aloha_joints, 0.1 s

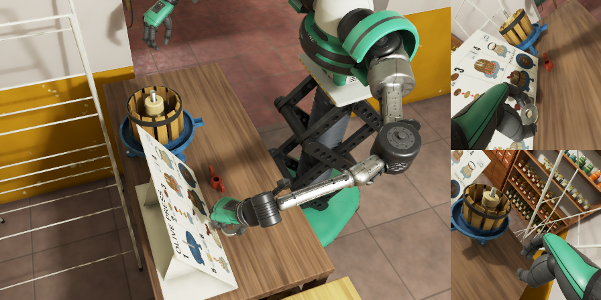R joints 67 61 -49 107 69 -73 20, 540 -239 233, 0 1 -100, 94 34 0, 26, tips 15 26 124, 24 67 125, 6 67 125, -10 40 66, -21 39 60. L joints 66 67 -68 70 117 -65 -70, 528 405 83, 0 -1 -100, -49 87 -1, 42, tips 15 -16 124, 24 -72 126, 7 -73 125, -10 -42 57, -22 -42 51. Torso joints 270. Base. Camera 758 940 1018, -25 -63 -74, -94 34 2
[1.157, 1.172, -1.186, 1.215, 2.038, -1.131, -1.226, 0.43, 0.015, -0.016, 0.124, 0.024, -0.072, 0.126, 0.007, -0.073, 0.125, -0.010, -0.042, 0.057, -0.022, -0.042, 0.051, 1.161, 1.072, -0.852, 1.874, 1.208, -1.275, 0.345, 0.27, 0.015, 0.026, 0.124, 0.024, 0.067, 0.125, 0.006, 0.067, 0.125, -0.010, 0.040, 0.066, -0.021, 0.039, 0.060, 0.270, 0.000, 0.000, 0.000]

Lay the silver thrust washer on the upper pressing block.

[1.202, 1.136, -1.175, 1.309, 1.976, -1.134, -1.096, 0.28, 0.016, -0.031, 0.122, 0.023, -0.065, 0.124, 0.006, -0.066, 0.124, -0.010, -0.042, 0.056, -0.021, -0.042, 0.051, 1.160, 1.073, -0.852, 1.874, 1.208, -1.274, 0.345, 0.27, 0.015, 0.026, 0.124, 0.023, 0.067, 0.125, 0.006, 0.067, 0.124, -0.010, 0.041, 0.065, -0.021, 0.039, 0.060, 0.270, 0.000, 0.000, 0.000]
